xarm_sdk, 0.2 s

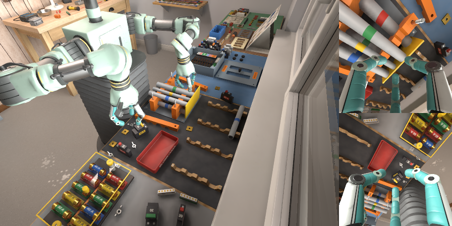R 449 -337 1010, 0 0 -100, -100 0 0, 50, tips 0 -33 147, 28 16 147, -29 17 147. L 496 76 898, 13 10 -99, 32 94 13, 47, tips 0 32 147, 27 -15 146, -27 -16 146. Base. Camera 812 -667 1492, -36 61 -70, 88 48 -4
right.set_servo_cartesian([449.1, -337.2, 1010.3, -179.8, 0.0, -90.1])
right.set_gripper_position(298)
right.move_thumb(0.0, -32.9, 146.7)
right.move_index(28.3, 16.4, 146.6)
right.move_middle(-28.6, 16.6, 146.5)
left.set_servo_cartesian([495.7, 76.2, 898.0, 172.2, 5.1, 160.3])
left.set_gripper_position(280)
left.move_thumb(0.0, 31.8, 146.7)
left.move_index(26.9, -15.4, 146.3)
left.move_middle(-27.2, -15.5, 146.2)
base.move(0.0, 0.0, 0.0)

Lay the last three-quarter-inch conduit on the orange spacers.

right.set_servo_cartesian([449.0, -337.0, 1010.4, -179.8, -0.1, -90.1])
right.set_gripper_position(300)
right.move_thumb(0.0, -33.4, 147.3)
right.move_index(28.2, 16.4, 146.6)
left.set_servo_cartesian([571.9, 72.2, 898.4, 164.0, 7.9, 142.0])
left.set_gripper_position(290)
left.move_thumb(0.0, 32.2, 147.0)
left.move_index(27.9, -16.1, 146.5)
left.move_middle(-28.3, -16.0, 146.4)
base.move(-0.1, -0.2, 0.0)
